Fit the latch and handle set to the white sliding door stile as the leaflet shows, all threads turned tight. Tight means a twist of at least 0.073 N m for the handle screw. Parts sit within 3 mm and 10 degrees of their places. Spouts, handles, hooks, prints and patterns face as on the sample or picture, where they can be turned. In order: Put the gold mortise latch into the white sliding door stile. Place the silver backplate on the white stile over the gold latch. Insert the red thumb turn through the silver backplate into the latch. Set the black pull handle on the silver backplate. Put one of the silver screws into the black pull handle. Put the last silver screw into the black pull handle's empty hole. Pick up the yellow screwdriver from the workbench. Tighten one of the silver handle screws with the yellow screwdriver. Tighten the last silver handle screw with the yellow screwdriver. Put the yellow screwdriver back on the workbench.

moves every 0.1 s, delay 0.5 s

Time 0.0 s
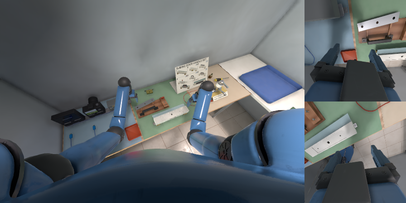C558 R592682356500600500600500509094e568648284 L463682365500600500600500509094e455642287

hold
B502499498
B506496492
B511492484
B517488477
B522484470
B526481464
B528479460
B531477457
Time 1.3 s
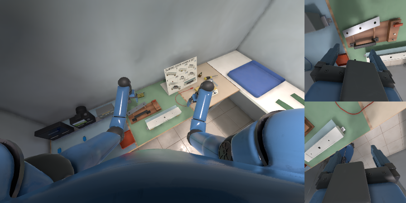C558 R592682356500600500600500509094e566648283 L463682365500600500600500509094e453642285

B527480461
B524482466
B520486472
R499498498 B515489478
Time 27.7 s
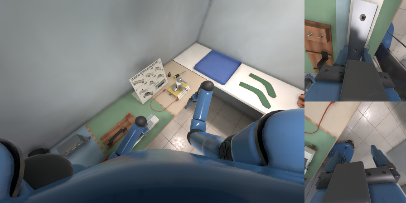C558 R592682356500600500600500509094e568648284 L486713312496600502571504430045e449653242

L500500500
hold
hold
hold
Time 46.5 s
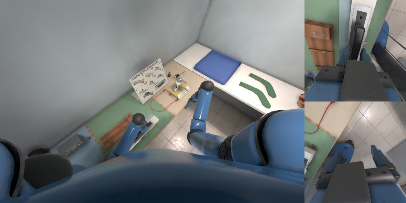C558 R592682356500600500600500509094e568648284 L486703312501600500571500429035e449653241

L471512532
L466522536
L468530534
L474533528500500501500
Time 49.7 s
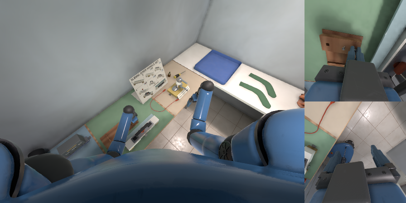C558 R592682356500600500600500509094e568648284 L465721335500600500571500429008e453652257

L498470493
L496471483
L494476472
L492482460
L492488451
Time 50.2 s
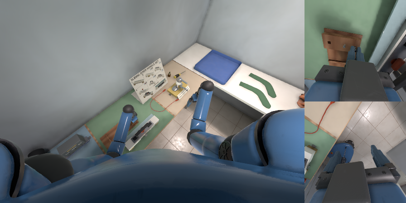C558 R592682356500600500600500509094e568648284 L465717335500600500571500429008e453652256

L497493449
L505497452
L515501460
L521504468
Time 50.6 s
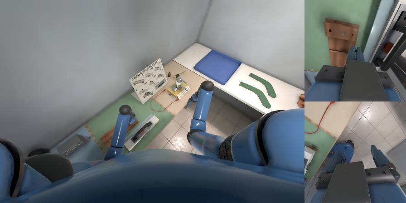C558 R592682356500600500600500509094e568648283 L463704323500600500571500429008e451653244

L520505479
L515504489
L508502495
hold
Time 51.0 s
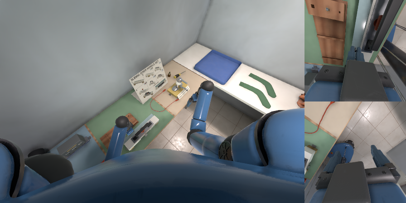C558 R592682356500600500600500509094e568648284 L465702303500600501571500429008e446650225

L500500500
hold
hold
L500502501501500501500
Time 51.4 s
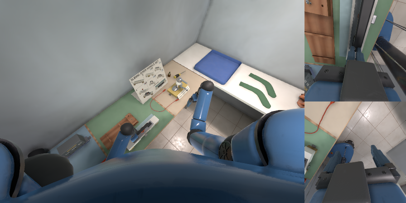C558 R592682356500600500600500509094e568648284 L471704296500600500571500429008e442649222

L500504501
L500504500501500501500
L500504500
L500503500
L500503500
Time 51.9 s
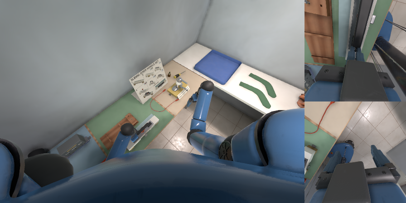C558 R592682356500600500600500509094e568648284 L471704296500600500571500429008e442649222

L500503500
L500503500
L500504500
L500505499
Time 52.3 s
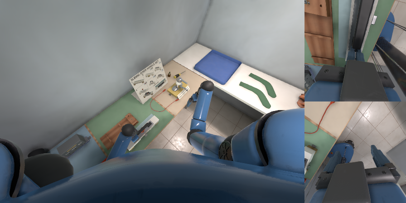C558 R592682356500600500600500509094e568648284 L471706297499600501571502429008e441649222

L500505499
L500505500
L500505500
L500504500
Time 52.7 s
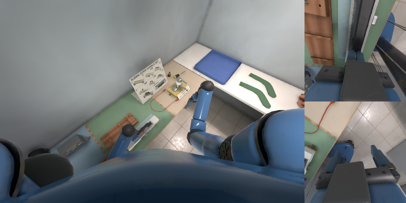C558 R592682356500600500600500509094e568648284 L471708297499600501571502429008e441649222

L500503500
hold
hold
L500500500
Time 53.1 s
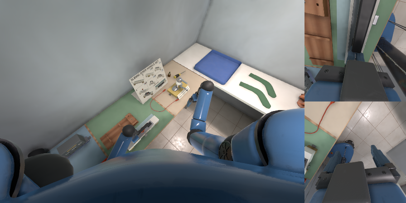C558 R592682356500600500600500509094e568648284 L471710297499600501571502429008e441649222

hold
hold
hold
L500500500500500500510
L500500500500500500508
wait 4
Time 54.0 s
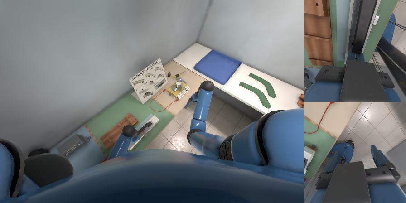C558 R592682356500600500600500509094e568648284 L471711297499600502571502429008e441649222

hold
hold
L500493499
L500484499500500500503
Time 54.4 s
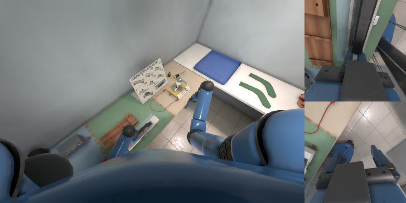C558 R592682356500600500600500509094e568648284 L471711297499600501571502429016e441649222

L500473499
L500467500500499500500
L499471506500494500500
L497481514500488500500
L493491527499477500500
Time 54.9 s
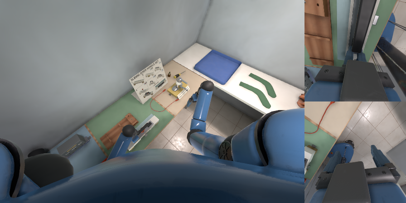C558 R592682356500600500600500509094e568648284 L471709296499600501571502429016e441649222

L490499540500466499500
L487507549500457499500
L485512552500453500500
L485517553500451500500
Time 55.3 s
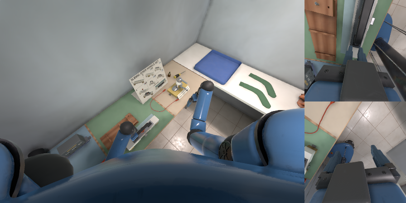C558 R592682356500600500600500509094e568648284 L471696298499600502575502434019e442649223

L486521551500451500500
L488524544500453500500
L490526534501459500500
L494523521501471500500
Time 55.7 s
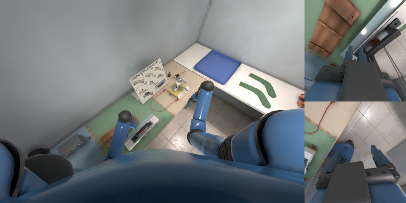C558 R592682356500600500600500509094e568648284 L466697316499600500599501483019e449652236

L498516510501482500500
L500508503501491500500
hold
hold
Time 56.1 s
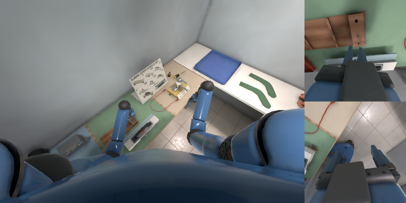C558 R592682356500600500600500509094e568648283 L461707337500600499585501552019e452652256

hold
L500506500
L500512499
L500514499
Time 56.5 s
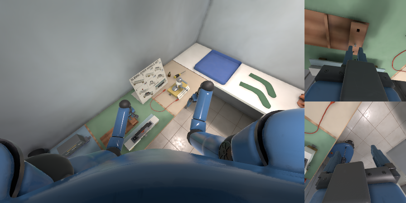C558 R592682356500600500600500509094e568648284 L459713341500600500570500571019e452651262

L501514499
L501512500
L500510500
hold
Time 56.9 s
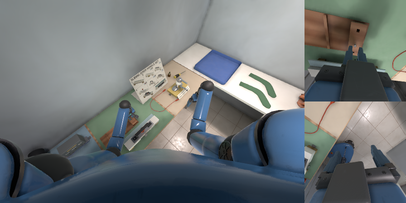C558 R592682356500600500600500509094e568648284 L459714341500600500570500571019e452651262

hold
L500500500
hold
L500500500500500500481
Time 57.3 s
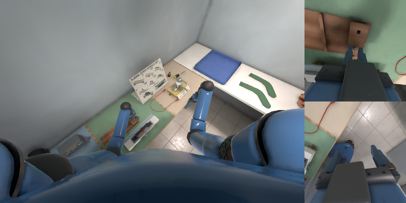C558 R592682356500600500600500509094e568648284 L460720341500600500570500571019e453651262

hold
hold
hold
hold
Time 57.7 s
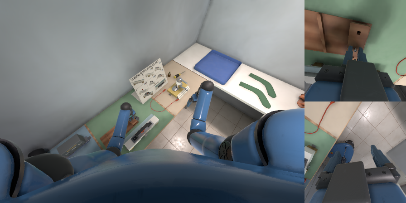C558 R592682356500600500600500509094e568648284 L459721341500600500570500571019e453651262

hold
hold
hold
L500492500
L500484500
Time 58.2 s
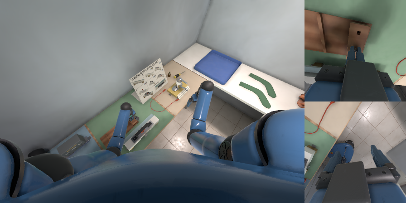C558 R592682356500600500600500509094e568648284 L459721341500600500570500571008e453651262

L503474501500498500500
L506468503500494500500
L513471507500488500500
L521479512499481500500
L530489515499472500500
L536495515500465500500
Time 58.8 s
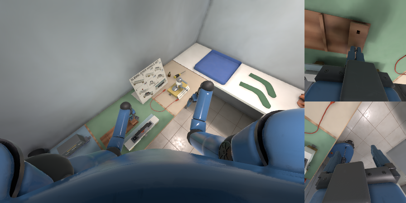C558 R592682356500600500600500509094e568648284 L459718341500600500571500571008e452651262

L540498506501461500500
L542498494501459499500
L542498480500457499500
L541498470500456500500
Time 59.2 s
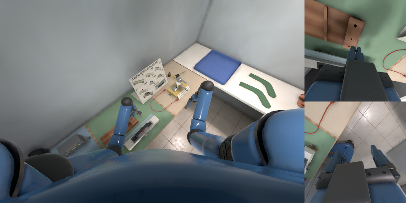C558 R592682356500600500600500509094e568648284 L465706344500600500557500582008e454651266

L537499465500457500500
L531500464500460499500
L521500471500470499500
L512500481500481500500
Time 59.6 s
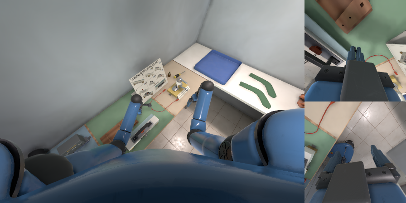C558 R592682356500600500600500509094e568648283 L482705346500600500503500600008e459649270

L505500491499490500500
hold
hold
hold
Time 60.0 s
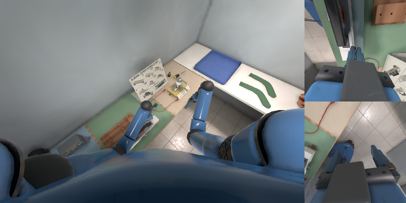C558 R592682356500600500600500509094e568648284 L498704332500600500443500582008e460651262

hold
L501502500
L501504501
L500504501
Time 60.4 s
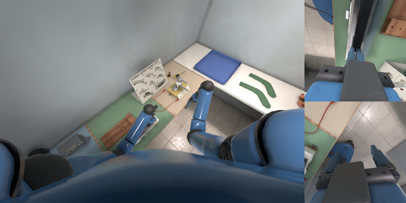C558 R592682356500600500600500509094e568648284 L502704327500600500429500571008e460651260

L500504500
L500503500
L500503500
L500503500
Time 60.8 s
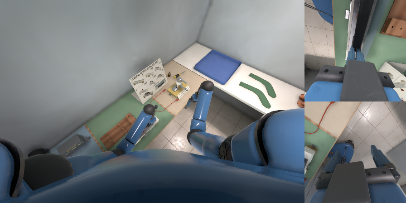C558 R592682356500600500600500509094e568648284 L502705327500600500429500571008e460651260

L500503500
L500504500
L500504500
L500505499
